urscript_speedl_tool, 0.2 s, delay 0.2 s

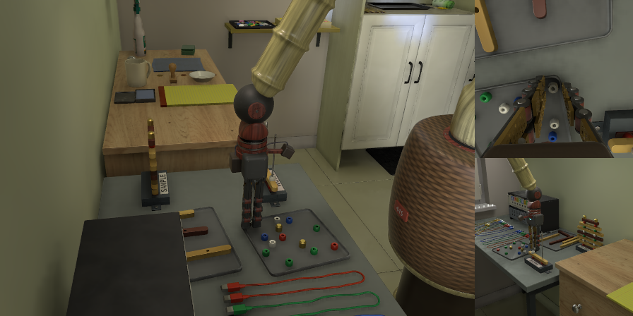R 45 573 806, 1 100 0, -20 0 98, 26. Base. Camera 1384, 1 46 89, 100 -3 0

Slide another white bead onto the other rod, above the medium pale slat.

speedl(in_tool([0.000, 0.000, 0.000, 0.00, 0.00, 0.00]), a=5)
rq_move(255)
set_base([0.000, 0.000, 0.00])
